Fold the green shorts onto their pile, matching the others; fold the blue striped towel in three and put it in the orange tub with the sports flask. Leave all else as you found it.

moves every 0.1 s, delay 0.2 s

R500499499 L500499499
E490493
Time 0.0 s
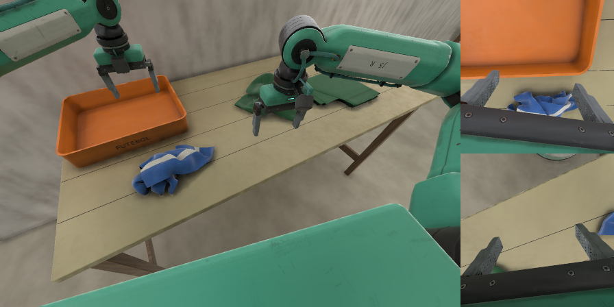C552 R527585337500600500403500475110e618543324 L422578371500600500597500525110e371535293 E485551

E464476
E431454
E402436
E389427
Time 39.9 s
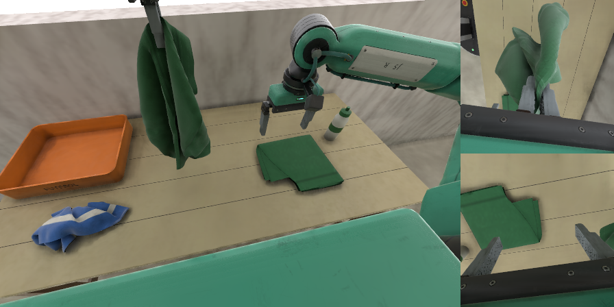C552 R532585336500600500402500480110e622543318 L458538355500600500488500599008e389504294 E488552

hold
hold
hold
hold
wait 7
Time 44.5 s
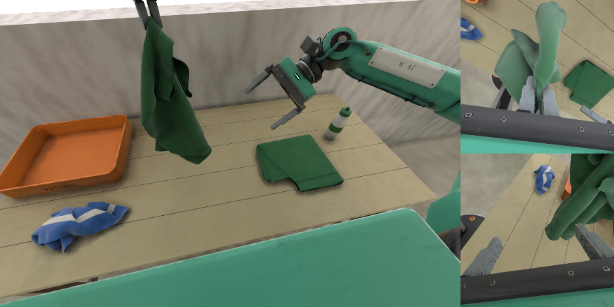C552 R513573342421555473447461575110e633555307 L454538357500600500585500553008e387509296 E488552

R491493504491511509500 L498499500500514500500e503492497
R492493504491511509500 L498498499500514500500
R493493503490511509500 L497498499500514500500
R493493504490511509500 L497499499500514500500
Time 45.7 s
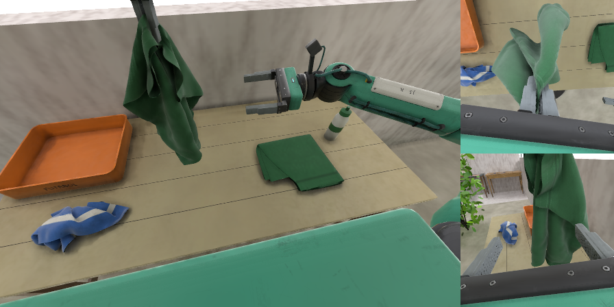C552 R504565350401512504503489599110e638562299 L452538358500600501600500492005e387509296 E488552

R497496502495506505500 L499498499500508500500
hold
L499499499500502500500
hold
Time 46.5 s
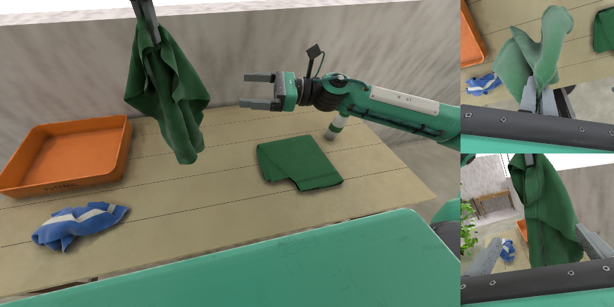C552 R503563351401504514514500599110e638564298 L452538359500600500597500477005e387508295 E488552

hold
hold
R498498497
R497497497
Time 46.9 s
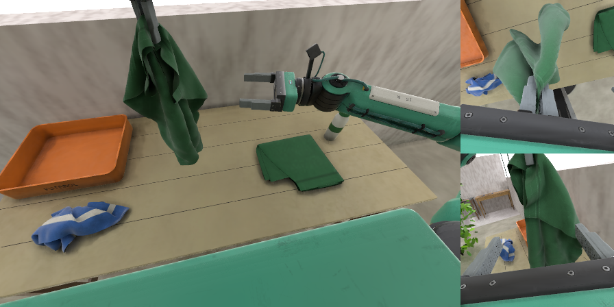C552 R503563351401504514514500599110e638564298 L452538359500600500597500477005e387508295 E488552

R498498497
hold
hold
L499499497
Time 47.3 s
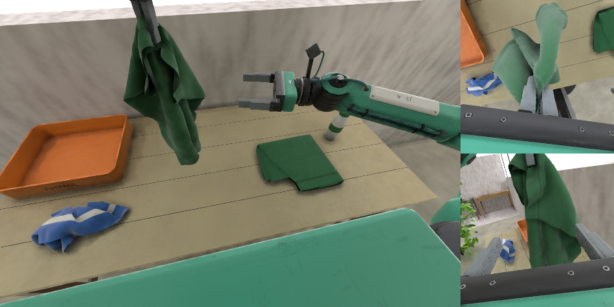C552 R502563351401504514514500599110e638564299 L452538359500600500597500477005e387508295 E488552

hold
hold
L499498499
hold
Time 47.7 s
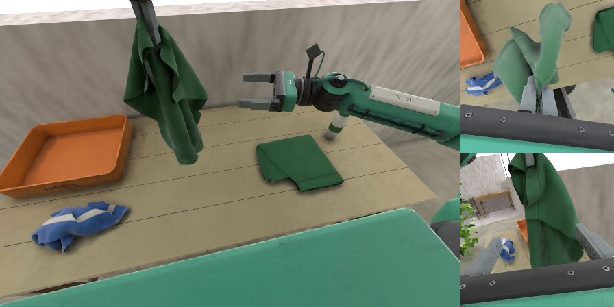C552 R502563351401504514514500599110e638564299 L452538359500600500597500477005e387508295 E488552

hold
hold
hold
hold
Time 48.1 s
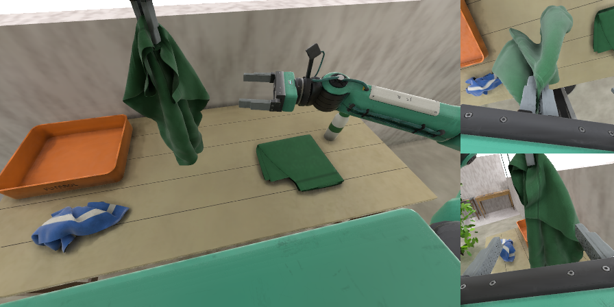C552 R502563351401504514514500599110e638564299 L452538359500600500597500477005e387508295 E488552

hold
hold
hold
hold
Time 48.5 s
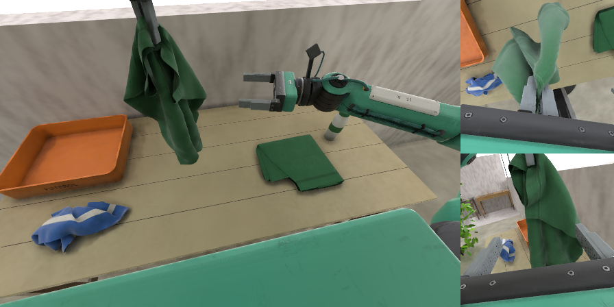C552 R502563351401504514514500599110e638564299 L452538359500600500597500477005e387508295 E488552

hold
hold
hold
hold
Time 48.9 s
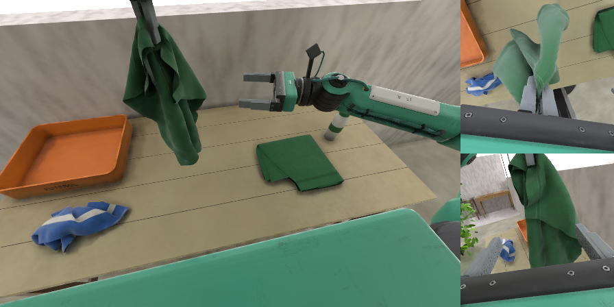C552 R502563351401504514514500599110e638564299 L452538359500600500597500477005e387508295 E488552

hold
hold
hold
hold
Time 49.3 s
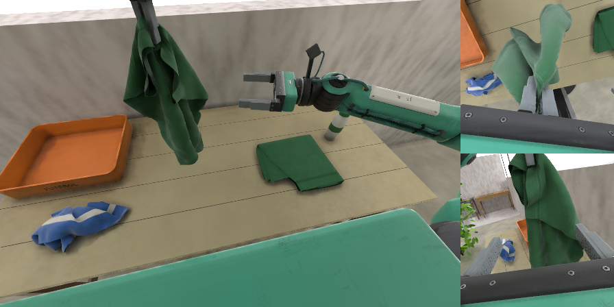C552 R502563351401504514514500599110e638564299 L452538359500600500597500477005e387508295 E488552

hold
hold
hold
hold
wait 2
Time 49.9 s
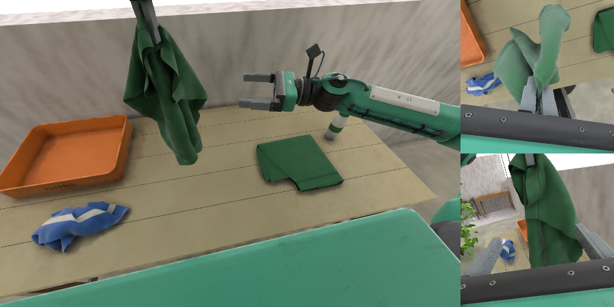C552 R502563351401504514514500599110e638564299 L452538359500600500597500477005e387508295 E488552

hold
hold
R496499498500503500496 L499498498501497500500
R492499498500505500489 L499498498501493500500
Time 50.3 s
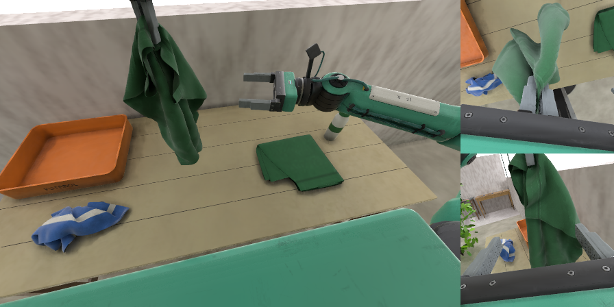C552 R502563351401504514514500599110e638564299 L452538359500600500597500477005e387508295 E488552

R488498497500507500500 L499498498500490500500
R486498497500508500494 L499499498500489500500e503496499
R485498497500508500500 L499499498500488500500
R486498497500509500493 L499498498500487500500
